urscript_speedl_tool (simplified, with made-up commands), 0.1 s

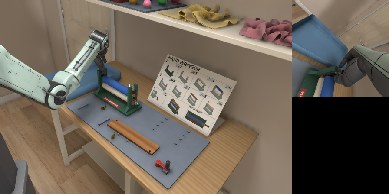R -221 543 1059, 24 96 16, -50 -2 86, 14, tips 19 32 149, 20 80 150, 8 51 86, -14 49 78. Base. Camera 713, 3 56 83, 100 -6 0

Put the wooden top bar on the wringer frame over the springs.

speedl(in_tool([-0.003, 0.000, -0.009, 0.00, 0.00, 0.00]), a=5)
rq_move(224)
set_thumb([0.000, 0.000, 0.000])
set_index([0.000, 0.000, 0.000])
set_middle([-0.005, 0.000, 0.012])
set_ring([0.000, 0.000, 0.000])
set_base([0.000, 0.000, 0.00])
